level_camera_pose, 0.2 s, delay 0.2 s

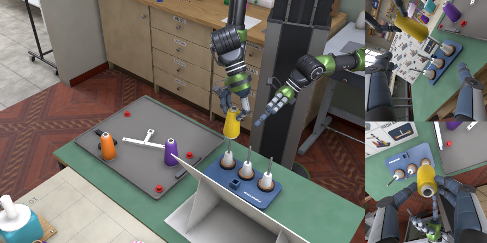R 161 713 914, -1 100 3, -57 -3 82, 31, tips 0 -24 144, 12 24 146, -12 25 146. L 283 789 992, -68 28 -67, -13 86 50, 126, tips 0 75 145, 12 -74 147, -12 -74 147. Base. Camera 1787, 0 63 77, 100 0 0
R540678479499600503443497582031t500500500i500500500m500500500 L571697498432528433487586550126t500500500i500500500m500500500 B500500500

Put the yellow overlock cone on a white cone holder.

R540684479500600503443498582017t500519493i500485495m500484495
